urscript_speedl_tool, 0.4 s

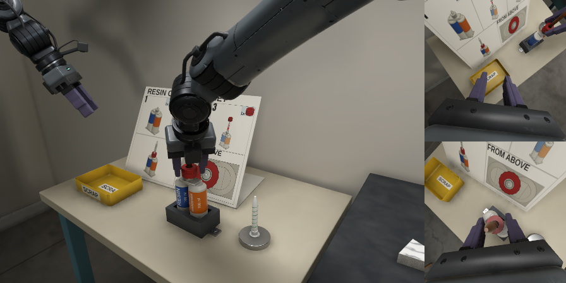R -62 286 589, -11 87 49, 98 0 21, 45. L -335 183 750, 50 87 6, 12 0 -99, 36. Base. Camera 1234, -1 36 93, 100 4 0

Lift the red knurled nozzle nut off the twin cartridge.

speedl(in_tool([-0.001, 0.003, 0.000, -1.06, 0.00, 1.83]), a=5) # right
rq_move(133) # right
speedl(in_tool([0.000, 0.000, 0.000, 0.00, 0.00, 0.00]), a=5) # left
rq_move(157) # left
set_base([0.000, 0.000, 0.000])
